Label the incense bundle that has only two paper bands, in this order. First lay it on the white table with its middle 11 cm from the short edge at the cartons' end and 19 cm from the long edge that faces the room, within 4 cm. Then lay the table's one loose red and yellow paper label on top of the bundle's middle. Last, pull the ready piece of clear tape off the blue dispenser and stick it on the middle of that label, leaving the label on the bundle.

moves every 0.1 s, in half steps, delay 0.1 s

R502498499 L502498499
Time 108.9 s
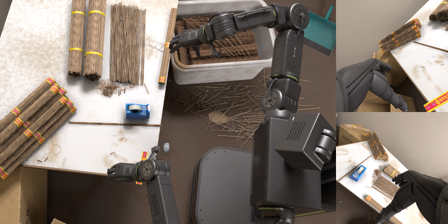C570 R544793416500600500401500513081t513490603i518589604m503590605r489590602l476588586e635769439 L494824313500600500599500487081t513510603i518411604m503411605r489410602l476412586e538767237

hold
Ri501500500r500491501l500498501
Rm501500500r500464495l502480506
Ri502500500m502500500r502446473l505455497
Rr502457456l506448473
Rr502480463l503468461
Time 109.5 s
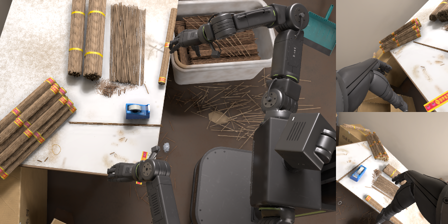C570 R544793416500600500401500513081t513490603i519589604m504590605r489553596l478566591e635769440 L494824313500600500599500487081t513510603i518411604m503411605r489410602l476412586e538767237

Rl502489470
Rl500500486
Rr500500495l501500495
Rr500501497l500501497 Lm500501500
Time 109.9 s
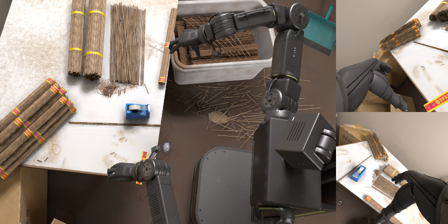C570 R544793416500600500401500513081t513489603i520589604m505590605r491533559l482532553e635769440 L494824313500600500599500487081t513510603i518411604m503411605r489410602l476412586e538767237

Rr500501497 Li498500500m500516499r500509501l500502501
Rr500500499 Li497500500m500537488r500536496l502520506
Li496500500m501547468r502554473l505545497
Li497500500m502536463r502544457l506552473
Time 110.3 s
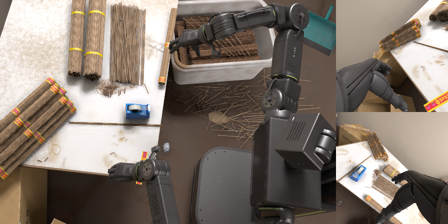C570 R544793416500600500401500513081t513489603i520589604m505590605r491534556l482533550e635769440 L494824313500600500599500487078t513510603i516411604m503429603r489423603l477418588e538767237

Lm501516473r502520462l503532461
Li499500500l502511470
Lm500501495l500500486
Ri500499500 Li500501500m500500496r500500496l501500495
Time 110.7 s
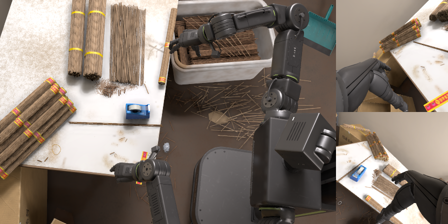C570 R544793416500600500401500513081t513489603i520589604m505590605r492534556l482533550e635769440 L494824313500600500599500487061t513511603i513411604m505463566r491467560l482468555e538767237

R502504503t500506501i500491501m500494500e505490496 Lt500494501i500506501
R500514513503500500500t500511501i500486501m500488500e512478493 Lt500489501i500511501
R496530531507500499500t500511501i500486501m500488500e517476492 Lt500488501i500514501
R494550551510500500500t500512500i500489500m500488500e512484493 Lt500487500i500513500
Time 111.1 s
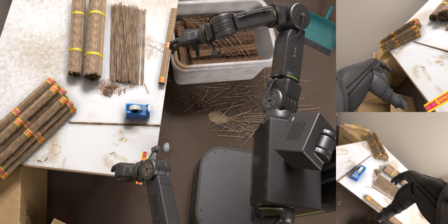C570 R544794417500600500401500513075t513495604i520580605m505584605r492534556l482533550e636767439 L494824313500600500599500487052t513505604i513418605m505463563r491467556l482468550e538767237

R489566567512502499500t500510500i500496500m500494500e508494497 Lt500488500i500513500
R488576578514502499500t500505500i500497500m500495500 Lt500487500i500512500
R486580582516502498500t500503500i500499500m500499500 Lt500488500i500512500
R487582584516500498500t500510499i500494499m500495499r500500499l500500499 Lt500490500i500505500
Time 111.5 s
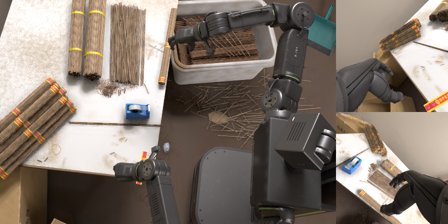C570 R542805427501600506401500513052t513507605i520571606m505573605r492534556l482533550e638765438 L494824313500600500599500487028t513490605i513434605m505463563r491467556l482468550e538767237

R487582584516500498500t500502500i500499500m500497500r501500500l501500500 Lt500493500i500505500
R487584584516500498500t500509500i500496500m500494500r500500499 Lt500494499i500510498m500500499r500500499l500500499
R487584584517502499500t500496500i500503500m500500501r500500501l500500501 Lt499500500i500502500m501500500l500499500
R487584584517502499500i500502500m500501500 Lt500494499i500506499
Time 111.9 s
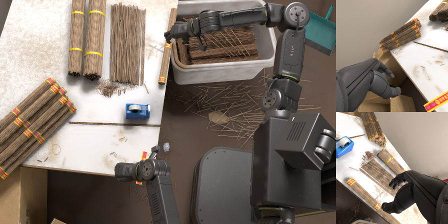C570 R539819443503599515401501514043t513513604i520568605m505569605r492534555l482533550e636768439 L494824313500600500599500487014t513479604i513443605m505464562r491467556l482468550e538767237

R486584582516502500500 Lt500501500i500496501m500500501
R487584577514502499500
R490582561512502499500r500500499
R493578543509500498500 Li499499500l500501500
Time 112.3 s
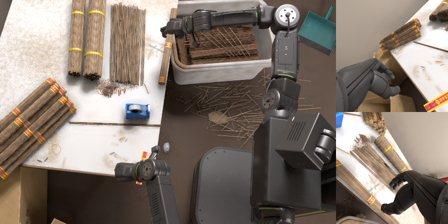C570 R536834457503597523401500515048t513509604i520569605m505569605r492534556l482533550e631775441 L494824313500600500599500487012t513478604i513444605m505464563r491467555l482467550e538767237

R497566522
R500550510
R501528502
R502512499
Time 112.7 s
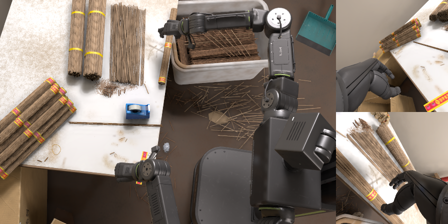C570 R535846463504596526401500514048t513509604i520569605m505570605r492534555l482533550e628782442 L494824313500600500599500487014t513479604i512443605m505464563r492467555l482468550e538767237

hold
hold
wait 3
L502498496
R502496499
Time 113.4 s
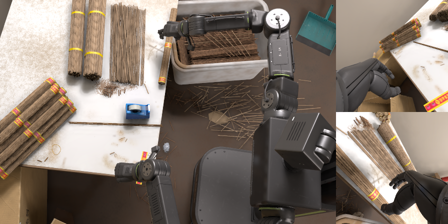C570 R535848464504596527401500515048t513509604i520569605m505570605r492534555l482533550e628783442 L494824313500600500599500487014t513479604i512443605m505464563r492467555l482468550e538767237

hold
hold
hold
R502504499
R502514499
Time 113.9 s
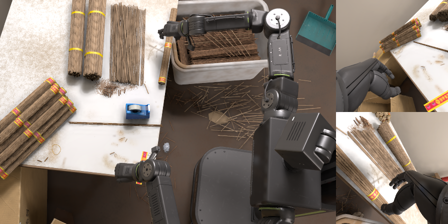C570 R535848464504596527401500515048t513509604i520569605m505570605r492534555l482533550e628783442 L494824313500600500599500487014t513479604i512443605m505464563r492467555l482468550e538767237

R502532499
R500544497
R500550497501500502500
R502548499
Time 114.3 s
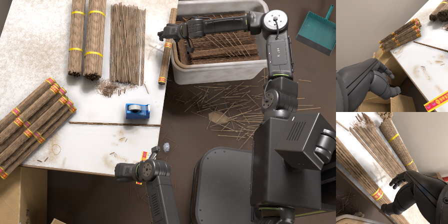C570 R535854464504596527401500515048t513509604i520569605m505570605r492534555l482533550e627785442 L494824313500600500599500487014t513479604i512443605m505464563r492467555l482468550e538767237

R502542499
R502534499
R500524497
R502516499
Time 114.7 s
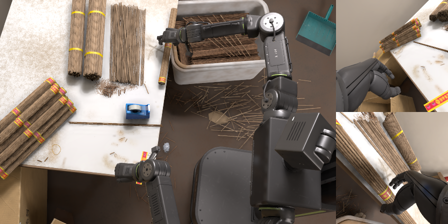C570 R535861464504596527401500515048t513509604i520569605m505570605r492534555l482533550e626789442 L494824313500600500599500487014t513479604i512443605m505464563r492467555l482468550e538767237

hold
hold
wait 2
Rt500506500i500495500m500495500
hold
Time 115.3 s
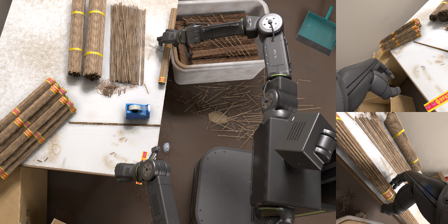C570 R535863464504596527401500515048t513509604i520569605m505570605r492534555l482533550e625791442 L494824313500600500599500487014t513479604i512443605m505464563r492467555l482468550e538767237

Ri500495500m500495500
Rt500504500i500495500m500495500
Rt500504500i500495500m500495500
Ri500495500m500495500
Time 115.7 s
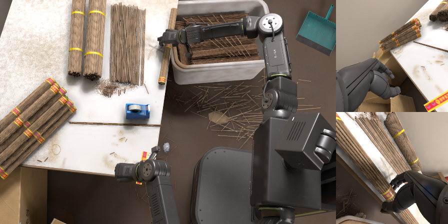C570 R535863464504596527401500515036t513515604i520563605m505564605r492534555l482533550e625790442 L494824313500600500599500487014t513479604i512443605m505464563r492467555l482468550e538767237

Rt500504500i500495500m500495500
Ri500495500m500495500
Rt500499500i500499500m500499500
Rt500508499i500497499m500497499l501500499
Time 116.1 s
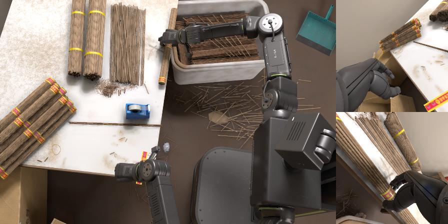C570 R535863464504596527401500515028t513517604i520558606m505558606r492534555l482533550e625790442 L494824313500600500599500487014t513479604i512443605m505464563r492467555l482468550e538767237

Rt501516496i499493498m500494497r500500498l501500498
Rt502522494i499490497m500491496
Rr500500497l500500498
Rt502520494i499489497m499490497l500500498
R502492499r500500498
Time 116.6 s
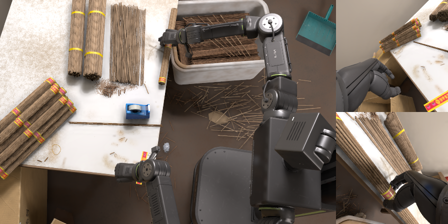C570 R535863464504596527401500515025t513519604i520557605m505558605r492534553l482533548e625791442 L494824313500600500599500487014t513479604i512443605m505464563r492467555l482468550e538767237

R502482499r500500498l501500498
R500464497
R499440493500498500500r500500498l500500498
R496418485500492500500 L503500498501502502500
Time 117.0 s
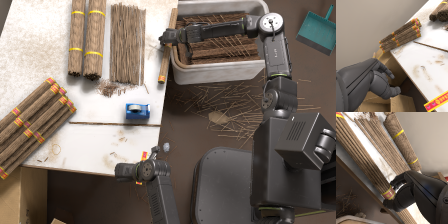C570 R535861464504596527401500515025t513520604i520557605m505557605r492533551l483533546e626789442 L494824313500600500599500487014t513479604i512443605m505464563r492467555l482468550e538767237

R490404475500484500500t501520494r500501498l500500498 L506502495504506505500
R481406456500474500500 L508508491506512511500
R472422435500466500500 L511516489508522517500
R462442416500460500500 L513522484510528523500
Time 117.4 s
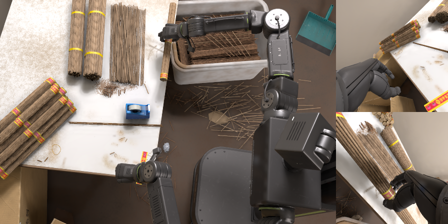C570 R534846460502596528400500507025t513520604i520557605m505557605r492534549l482533544e628783442 L495825312498600501599503484014t513479604i512443605m505464563r492467555l482468550e539767235

R455460401500456500500r499501499l500501499 L516524482510534525500
R450470394500454500500 L519524482511536527500
R449474390500452500500 L519526482512536529500
R448478388500452500500 L518526481514536527500
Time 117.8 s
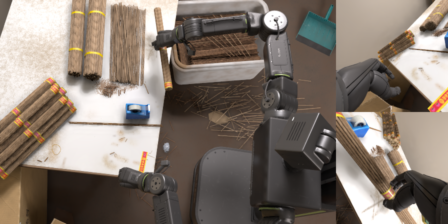C570 R526838444495596527402500481025t513520604i520557605m505557605r491535548l482534543e625788442 L497829310484598509593518467014t513479604i512443605m505464563r492467555l482468550e542772226

R447482384500454500500r500501499l500501500 L518528481514536527500
R445490385498456501500 L518526481513536526500
R448496388498458501500e448548485 L518526484513534526500e538562448
R449500390498460501500e418552470 L517524486514534524500e551608445
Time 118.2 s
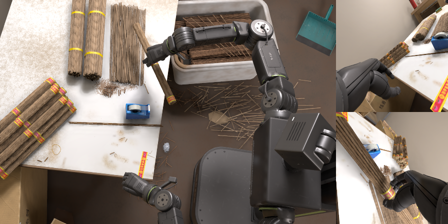C570 R516835425488596525411500455025t513520604i520557605m505557605r491536547l482535543e614801440 L499833308471594521579535450014t513479604i512443605m505464563r492467555l482468550e547781215

R447500387500460500500 L515526483513534526500e566642445
R443502382500458500500 L513528477513534526500e578644451
R442500378500456500500 L510528474512534529500e576612463
R442500378500456500500 L511526476513534530500e566578474
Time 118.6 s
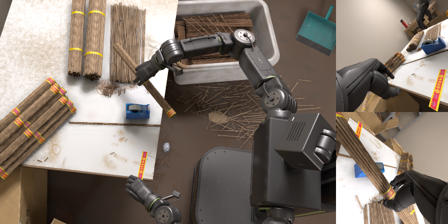C570 R506836405482596521425500434025t513520604i520557605m505557605r491536547l482535543e599810434 L502838306464587534561550438014t513479604i512443605m505464563r492467555l482468550e557801206

R442500378498456501500 L513526477513534530500e552552479
R443504379498456501500e409506439 L514528479514534527500e539532485
R444508381498456501500e409496436 L514528482514536527500
R445514385501456502500 L513530484514536527500
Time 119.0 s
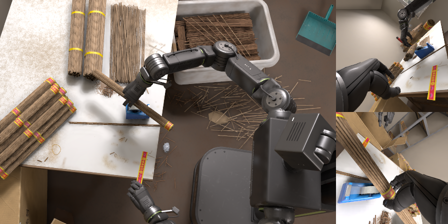C570 R496837384478596515445500417025t513520604i520557605m505557605r491536547l482535543e582814424 L503842302458577548537563432014t513479604i512443605m505464563r492467555l482468550e567811202

R447526391501456502500t500520494i498489497m501490496 L513534490514536527500e494500505
R450538397500454503500 L510540497514536527500e478498515
R452548403498454501500 L506544508514534527500e465504527
R457554409498456501500 L506546513511532524500
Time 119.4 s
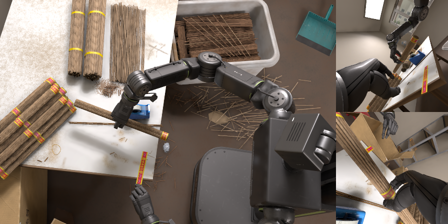C570 R486841364474596509469501405025t513519604i520557605m506557605r491536547l482535543e568814411 L505848301459565563511573432014t513479604i512443605m505464563r492467555l482468550e568812202

R463558424498462501500 L506538513508526519500
R474562444498468501500 L506526511506518513500
R487566470501478502500
R496564488501486502500 L502504503
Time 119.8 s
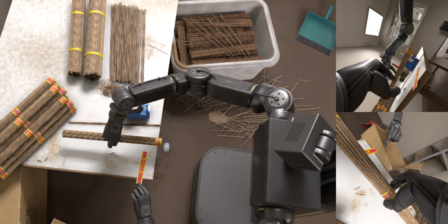C570 R479851349473596502494500400025t512519604i520557605m506557605r491536547l482535543e559815396 L506855303462556573490577436014t513479604i512443605m505464563r492467555l482468550e563815207

R500554497
R503540500
R503526500500498500500
R501514502
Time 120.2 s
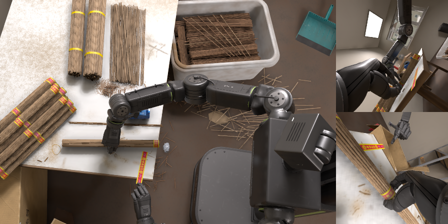C570 R478861348472596500500500400025t512519604i520557605m506557605r491536547l482535543e558818391 L506855303462556574489577437014t513479604i512443605m505464563r492467555l482468550e563815207

hold
hold
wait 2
Rt502521494m499490497
L500498503
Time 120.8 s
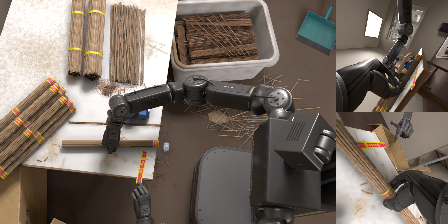C570 R478863348472596500501500400025t512519604i520557605m506557605r491536547l482535543e558819390 L506855303462556574489577437014t513479604i512443605m505464563r492467555l482468550e563815208

L501498504
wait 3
Rt502514497i499493499m499493498
Rt500503500i500498500m500498500
Rt500499500i500501500m500501500
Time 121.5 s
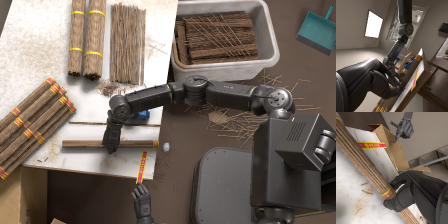C570 R478863348472596500501500400026t512519604i520557605m505558605r491536547l482535543e558819390 L506855304462556574489577437014t513479604i512443605m505464563r492467555l482468550e562815208

Rt500499500i500501500m500502500
R503502500t500499500i500502500m500502500
R503500500t500498500i500503500m500502500
Rt500494500i500507500m500506500r500500501l500500501
Ri500507500m500506500r500497503l500500503
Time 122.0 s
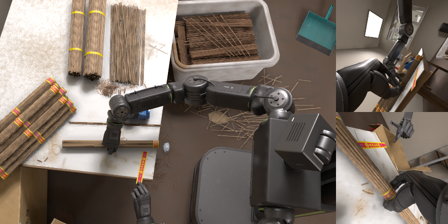C570 R478863348472596500501500400031t512517604i520560606m505560605r491536547l482535543e558819390 L506855304462556574489577437014t513479604i512443605m505464563r492467555l482468550e562815208

Rt501496500m500505500r500498505l501498504
Rt501499500r500499503l501497504
Rr500500502l501499504
Rr500500502l500500503
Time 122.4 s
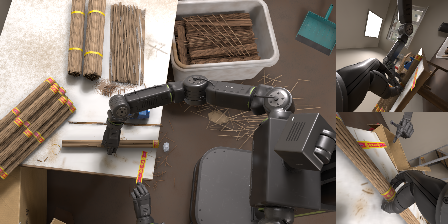C570 R478863348472596500501500400042t512512604i520566606m506566605r491534551l482533547e558819390 L506855304462556574489577437014t513479604i512443605m505464563r492467555l482468550e562815208

R501496502l500500502
R501488502r500500502
R501472502r500500502
R504452502500502500500
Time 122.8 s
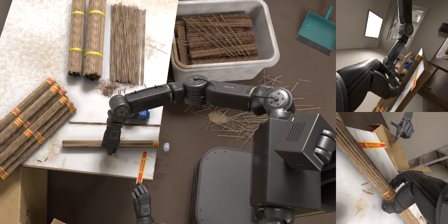C570 R478863348472596500501500400042t513512604i520566606m506567605r492534553l482533550e558819390 L506855304462556574489577437014t513479604i512443605m505464563r492467555l482468550e562815208

R509434511497504500500r500500502e499476528
R518424529493506498500r500500501e511470553 L501502502
R530420551489510496500e523472571 L502508503
R541420572485516494500e538470590 L503518508
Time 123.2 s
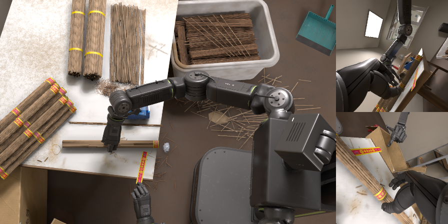C570 R479853350473596500499499400042t513512604i520566606m506567605r492534555l482533550e559815395 L506855304462556574489577437014t513479604i512443605m505464563r492467555l482468550e562815208

R551426587481520492500e554474598 L504528512
R555440599478524492500e565482596 L505538516
R560456605474526490500 L505540519
R561476610471530489500 L505536519
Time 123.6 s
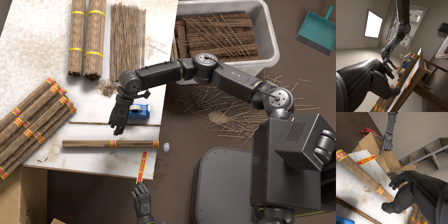C570 R487840363475597493487490401042t513512604i520566606m506567605r492534555l482533550e567811412 L506860306462555574489577437014t513479604i512443605m505464563r492467555l482468550e562818210

R562492611470532488500 L505526522
R563504613470532488500 L505516522
R563510609471530489500 L506508521
R558518602474528490500 L504502515
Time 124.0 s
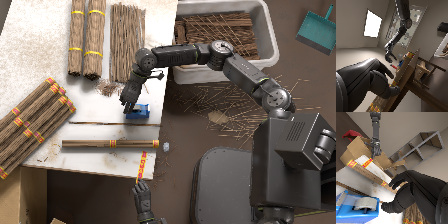C570 R497838382479596480469474409042t513512604i520566606m506567605r492534555l482533550e583812425 L507865309462555574489577437014t513479604i512443605m505464563r492467555l482468550e561822213

R551520587478524492500 L504500512
R538518567484518492500
R526514546489512496500
hold
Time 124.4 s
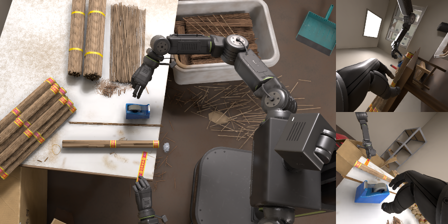C570 R506841397480593470454464419042t513512604i520566606m506567605r492534555l482533550e597813432 L507866312462556574489577437014t513479604i512443605m505464563r492467555l482468550e561823215

R506502508
hold
hold
hold
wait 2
